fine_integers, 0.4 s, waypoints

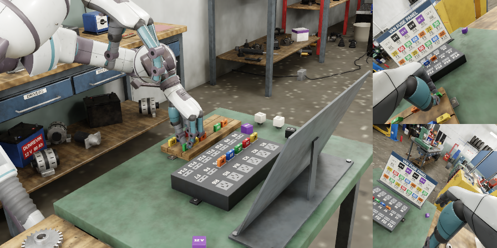R 653 70 365, 0 0 -100, 100 0 0, 119, tips 21 -14 152, 30 130 154, 6 130 155. L 571 345 46, 0 0 -100, -100 5 0, 0, tips 21 -46 153, 24 -70 155, 9 -54 90. Base. Camera 1252 -545 620, -55 72 -42, 81 59 -5
65250,6956,36467,-22195,-22208,27,11900,2128,-1356,15191,2995,12957,15361,574,13025,15452,57055,34507,4639,21666,-22684,1,0,2138,-4612,15280,2442,-7012,15481,859,-5438,8980,0,0,0

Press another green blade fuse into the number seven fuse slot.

65242,6948,36476,-22196,-22207,25,11900,2124,-1353,15192,2996,12954,15362,572,13023,15453,57341,34221,9162,21885,-22500,13,0,2338,-6212,14780,2742,-5412,14881,860,-5440,8385,0,0,0
